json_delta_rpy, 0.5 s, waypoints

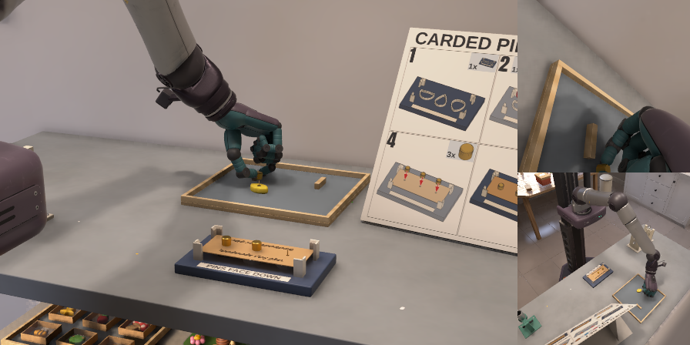R 725 -74 14, -16 -32 -93, 90 -44 0, 0, tips 18 35 106, 19 57 108, 7 44 67, -10 40 60, -21 40 54. Base. Camera -420 -531 426, 88 36 -31, 37 -93 0

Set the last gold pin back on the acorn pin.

{"arm": {"position": {"x": -1.6, "y": -1.1, "z": 11.2}, "thumb": {"thumb_x": 1.1, "thumb_y": 7.0, "thumb_z": -3.2}, "index": {"index_x": 1.1, "index_y": -6.9, "index_z": -3.8}, "middle": {"middle_x": 0.0, "middle_y": 1.0, "middle_z": -4.5}, "ring": {"ring_x": -0.9, "ring_y": 1.7, "ring_z": -3.3}, "little": {"little_x": -0.4, "little_y": 1.8, "little_z": -3.8}}, "base": {"forward": 0.7, "left": -0.2, "turn_left": 0.0}}
